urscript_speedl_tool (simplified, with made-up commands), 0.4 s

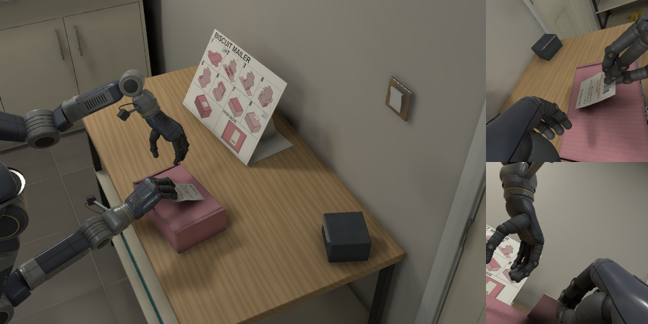R -209 1129 1202, 62 49 61, 43 -86 26, 0, tips 15 41 124, 21 52 126, 5 52 123, -12 46 121, -28 49 110. L -226 1122 1332, -8 99 -6, -93 -6 35, 50, tips 15 -14 124, 21 -80 125, 4 -79 126, -13 -80 121, -28 -82 109. Base. Camera 2092, 0 65 76, 100 0 0

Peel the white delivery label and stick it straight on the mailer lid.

right: speedl(in_tool([-0.003, -0.053, 0.006, 0.00, 0.00, 0.00]), a=5)
right: rq_move(255)
right: set_thumb([0.000, 0.000, 0.000])
right: set_index([0.000, 0.000, 0.000])
right: set_middle([0.000, 0.000, 0.000])
right: set_ring([0.000, 0.000, 0.000])
right: set_little([0.000, 0.000, 0.000])
left: speedl(in_tool([0.062, -0.080, 0.028, -0.14, -0.16, 0.15]), a=5)
left: rq_move(121)
left: set_thumb([0.000, 0.000, 0.000])
left: set_index([0.000, 0.000, 0.000])
left: set_middle([0.000, 0.000, 0.000])
left: set_ring([0.000, 0.000, 0.000])
left: set_little([0.000, 0.000, 0.000])
set_base([0.000, 0.000, 0.000])
